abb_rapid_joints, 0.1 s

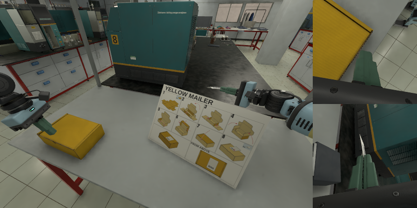R joints 98 55 -85 70 -14 27 16, 710 -325 1085, 74 65 -17, 26 -4 97, 0. L joints 108 73 -83 97 104 -89 -63, 463 410 1032, 1 -26 -96, -100 -4 0, 0. Torso joints 462. Base. Camera 165 2 1393, 80 2 -60, 2 -100 0
T_ROB_R: MoveAbsJ [97.5,55.3,-84.7,70.0,-13.6,26.9,16.2], vmax, fine, tool0;
T_ROB_R: g_MoveTo 0.2;
T_ROB_L: MoveAbsJ [108.0,73.1,-82.5,97.2,103.9,-88.9,-63.1], vmax, fine, tool0;
T_ROB_L: g_MoveTo 0.0;
Set_torso [461.6];
Set_base [0.0,0.0,0.0];

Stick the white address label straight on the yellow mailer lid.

T_ROB_R: MoveAbsJ [105.7,57.0,-89.1,71.5,-17.2,27.8,24.2], vmax, fine, tool0;
T_ROB_R: g_MoveTo 0.0;
T_ROB_L: g_MoveTo 0.3;
